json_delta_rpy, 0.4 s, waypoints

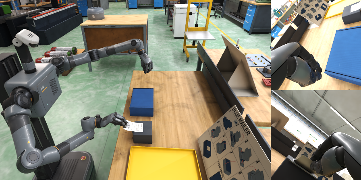R 599 -117 107, 86 -1 -50, 50 0 86, 0, tips 16 41 123, 24 52 125, 6 53 124, -13 47 120. L 717 355 214, 0 -1 -100, -69 72 -1, 0, tips 17 -40 123, 24 -52 124, 6 -50 124, -13 -52 121. Base. Camera 740 -913 843, -7 84 -53, 100 6 -4

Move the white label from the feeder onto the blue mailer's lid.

{"right": {"position": {"x": -29.7, "y": 3.8, "z": 73.2}, "rotation": {"roll": 0.0, "pitch": -0.1, "yaw": 0.0}, "thumb": {"thumb_x": 1.6, "thumb_y": 12.4, "thumb_z": -4.5}, "index": {"index_x": -0.8, "index_y": -9.1, "index_z": -3.7}, "middle": {"middle_x": 0.0, "middle_y": -4.6, "middle_z": -2.3}, "ring": {"ring_x": -0.3, "ring_y": -0.3, "ring_z": -0.1}}, "left": {"position": {"x": -0.5, "y": -0.1, "z": 0.4}, "thumb": {"thumb_x": 0.8, "thumb_y": -2.5, "thumb_z": -0.6}, "index": {"index_x": 0.0, "index_y": 2.4, "index_z": -0.9}, "middle": {"middle_x": 0.0, "middle_y": 0.5, "middle_z": -0.2}, "ring": {"ring_x": -0.4, "ring_y": 0.1, "ring_z": 0.0}}, "base": {"forward": 0.1, "left": 0.0, "turn_left": 0.0}}
